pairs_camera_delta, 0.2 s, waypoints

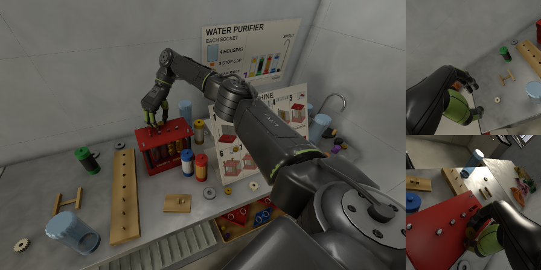R -161 -45 654, 0 73 68, -64 53 -56, 21, tips 15 27 125, 24 63 126, 6 63 126, -10 40 66, -22 39 59. L -443 104 216, 0 72 69, 45 62 -64, 35, tips 15 -22 124, 24 -72 126, 6 -72 125, -10 -40 66, -21 -39 60. Base. Head -37 43. Camera 1406, 0 -73 -69

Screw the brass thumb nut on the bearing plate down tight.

R: position x=+0 y=+0 z=+0 rotation rx=+0.0 ry=+3.8 rz=+3.5 grip=-16 thumb thumb_x=+1 thumb_y=+8 thumb_z=-2 index index_x=-1 index_y=-2 index_z=-1 middle middle_x=+0 middle_y=-2 middle_z=-2 ring ring_x=+0 ring_y=+0 ring_z=-2 little little_x=+1 little_y=+0 little_z=-1 | L: position x=+0 y=+0 z=+0 thumb thumb_x=+0 thumb_y=+0 thumb_z=+0 index index_x=+0 index_y=+0 index_z=+0 middle middle_x=+0 middle_y=+0 middle_z=+0 ring ring_x=+0 ring_y=+0 ring_z=-1 little little_x=+0 little_y=+0 little_z=+0 | base forward=+0 left=+0 turn_left=+0.0 | head pan=+0.2 tilt=+0.0
